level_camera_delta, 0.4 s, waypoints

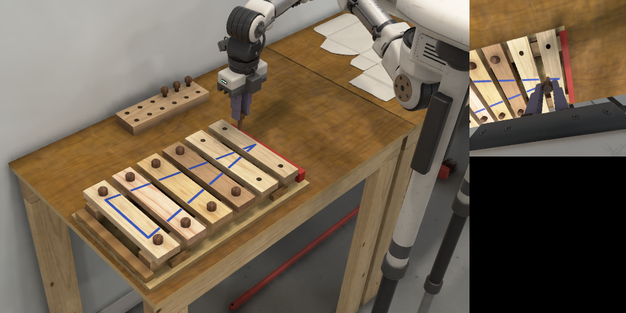R 47 830 1196, 0 100 2, 72 -1 69, 19. Base. Camera 994, 3 63 78, 100 -4 0

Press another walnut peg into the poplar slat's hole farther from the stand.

R547517378499500500481 B500500500
